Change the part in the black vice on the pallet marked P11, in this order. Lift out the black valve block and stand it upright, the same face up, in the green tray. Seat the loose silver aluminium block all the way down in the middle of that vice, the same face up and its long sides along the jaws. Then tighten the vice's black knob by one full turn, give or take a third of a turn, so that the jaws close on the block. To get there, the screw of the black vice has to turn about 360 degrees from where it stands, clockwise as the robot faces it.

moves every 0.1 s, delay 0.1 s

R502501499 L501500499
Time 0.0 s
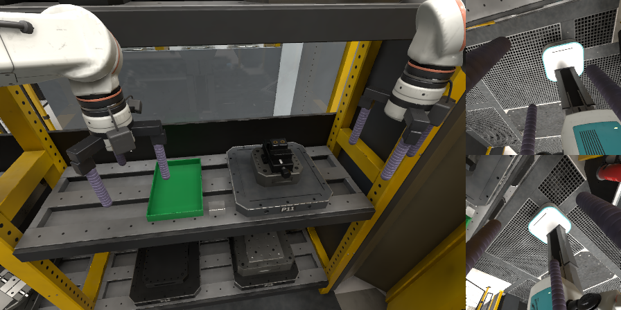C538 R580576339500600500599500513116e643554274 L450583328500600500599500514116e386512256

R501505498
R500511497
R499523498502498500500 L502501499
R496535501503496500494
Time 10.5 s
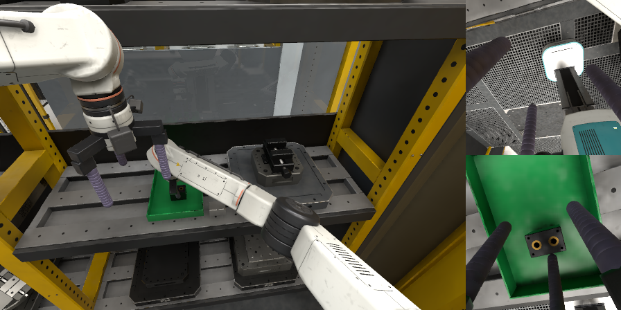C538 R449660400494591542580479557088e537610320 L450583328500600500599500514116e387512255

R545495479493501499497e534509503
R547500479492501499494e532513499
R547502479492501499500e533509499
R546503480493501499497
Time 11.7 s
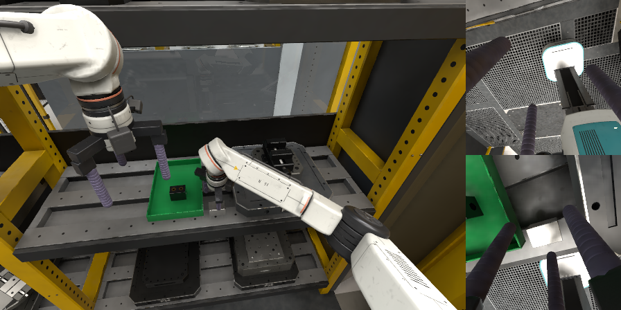C538 R488659383497597526580487558076e575619319 L450583328500600500599500514116e386512255

hold
hold
R499505499
R497509499500499500503
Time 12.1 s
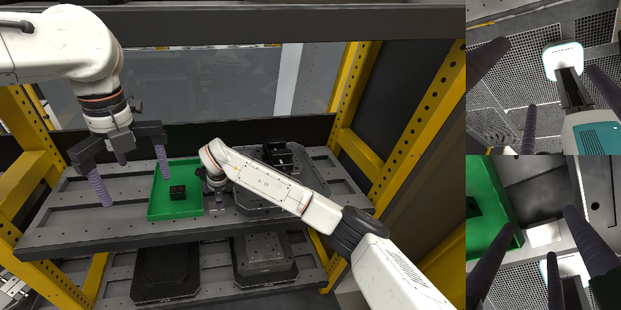C538 R488660383497597526580487558076e575619319 L450583328500600500599500514116e386512255

R497513500
R499516502500499500500
R500515502
R501512502
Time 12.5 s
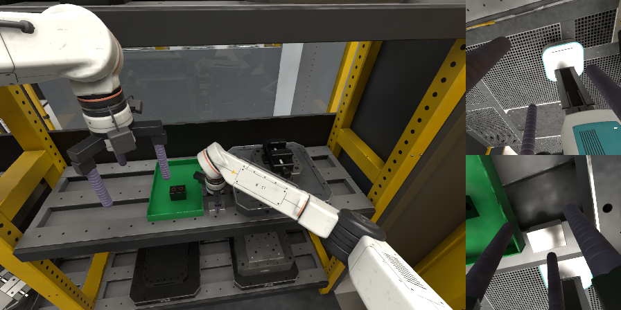C538 R486665384497597525580487559079e573621318 L450583328500600500599500514116e387512255

R501511502
R501511502
R500510501
R500508501
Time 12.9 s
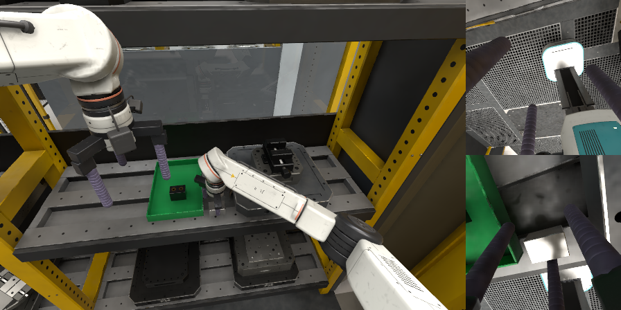C538 R486670385497597525580487559079e572623317 L450583328500600500599500514116e387512255

hold
R502501500
R502501499501500500460
R501501499501500500460
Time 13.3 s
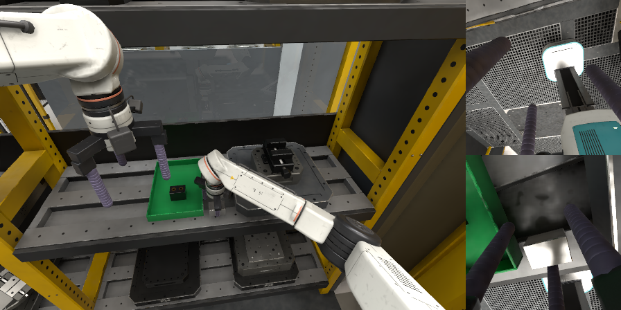C538 R486672386497597525580487559079e572624317 L450583328500600500599500514116e387512255

R501500499500500500460
R501500499500500501490
R501499499500500501490
R501495499500500500490
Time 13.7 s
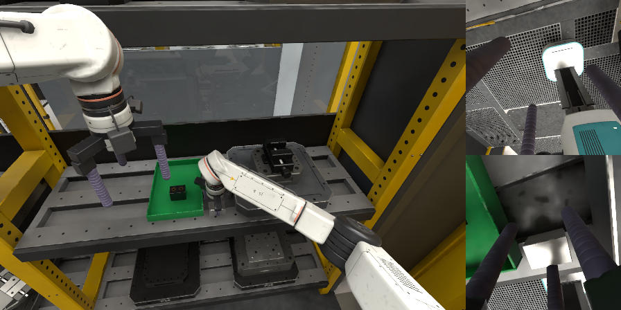C538 R486672386496597526580487559071e572624317 L450583328500600500599500514116e387512255

R501489499
R501481499
R501475499
R501478499
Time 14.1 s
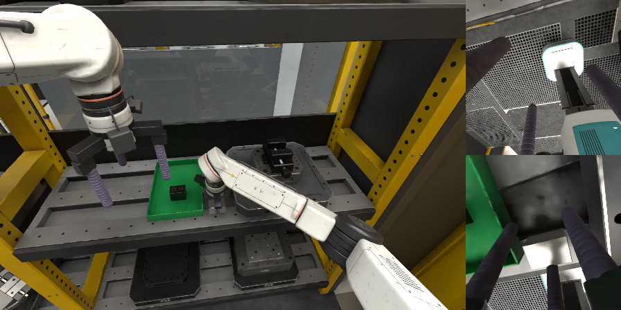C538 R486668386497596526580487559071e572622318 L450583328500600500599500514116e387512255

R501486499
R501494499
hold
R501499499
